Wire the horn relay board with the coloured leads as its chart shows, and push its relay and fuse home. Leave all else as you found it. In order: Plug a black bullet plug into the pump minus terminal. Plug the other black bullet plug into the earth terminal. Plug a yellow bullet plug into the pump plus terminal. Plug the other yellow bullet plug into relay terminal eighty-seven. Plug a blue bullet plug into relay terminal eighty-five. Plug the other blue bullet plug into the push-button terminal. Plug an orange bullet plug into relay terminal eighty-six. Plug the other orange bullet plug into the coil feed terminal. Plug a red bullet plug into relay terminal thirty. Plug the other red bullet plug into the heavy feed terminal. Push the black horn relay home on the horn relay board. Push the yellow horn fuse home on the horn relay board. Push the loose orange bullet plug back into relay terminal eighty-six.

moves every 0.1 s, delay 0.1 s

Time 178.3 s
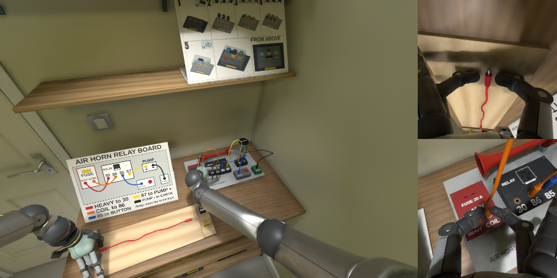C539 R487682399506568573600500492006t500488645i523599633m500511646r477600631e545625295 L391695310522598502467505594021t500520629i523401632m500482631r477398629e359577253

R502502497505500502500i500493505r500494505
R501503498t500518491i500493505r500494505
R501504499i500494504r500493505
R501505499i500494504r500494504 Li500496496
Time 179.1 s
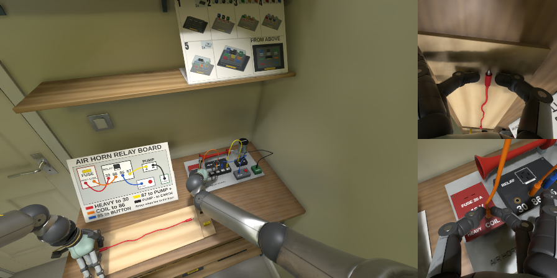C539 R487683400505562578600503492004t500489644i523586642m500511645r477588640e545626294 L391695311522598502467505594021t500520629i523402633m500482631r477398629e360577254

Ri500497501r500499501
hold
Ri500496502r500501499
Ri500496502r500502498 Li500496496
Li500494494
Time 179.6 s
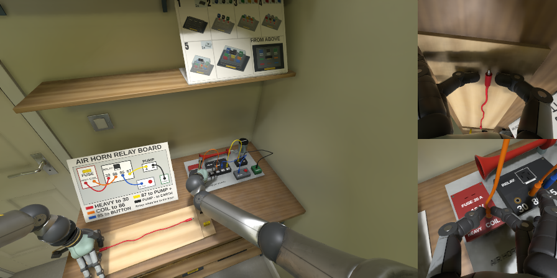C539 R487683400505562578600503492004t500489644i523581644m500511645r477586642e545626294 L391695311522598502467505594021t500520629i523402633m500482631r477398629e360577254

R502505499r500498501
R502502499r500495503 Lt500503502
R502499499 Li500496496
R501497499
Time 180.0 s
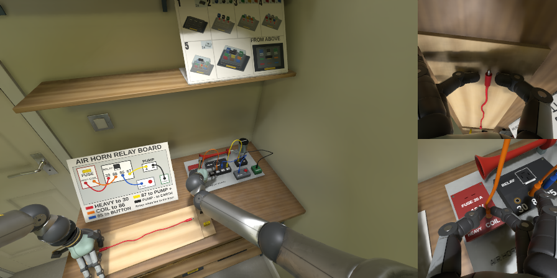C539 R487683400505563578600503492004t500489644i523578645m500511645r477585642e545626294 L391695311522598502467505594021t500520629i523401632m500482631r477398629e360577254

hold
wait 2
Li500496496
R501497498
R501496498
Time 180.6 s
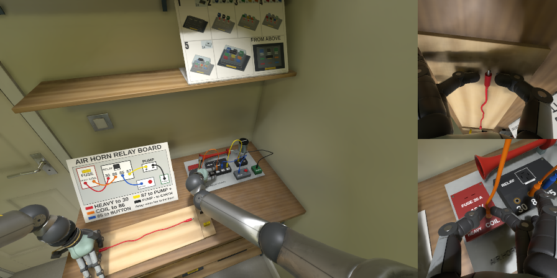C539 R487683399505563577600502492004t500489644i523578645m500511646r477582644e546626293 L391695310522598502467505594021t500520629i523402633m500482631r477398629e359577253

hold
Li500496496
hold
hold
R500497499t500509496m500484493 Lt500498501m500503500
